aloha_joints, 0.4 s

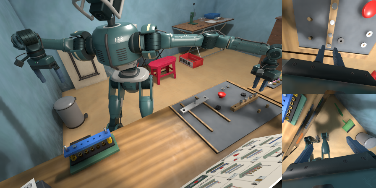R joints 127 66 -103 126 -65 99 -119, 329 -255 310, 0 0 -100, 0 -100 0, 110. L joints 108 110 -113 41 91 -82 -125, 65 807 94, 0 -1 -100, -85 -53 0, 27. Torso joints 325. Base. Camera 822 352 623, -76 -24 -60, -20 97 -13
[1.881, 1.914, -1.972, 0.717, 1.589, -1.428, -2.184, 0.24, 2.222, 1.146, -1.790, 2.200, -1.135, 1.720, -2.084, 1.00, 0.325, 0.000, 0.000, 0.000]

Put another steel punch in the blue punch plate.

[1.922, 1.902, -2.050, 0.687, 1.613, -1.392, -2.198, 0.24, 2.222, 1.145, -1.790, 2.200, -1.135, 1.720, -2.084, 1.00, 0.325, 0.000, 0.000, 0.000]
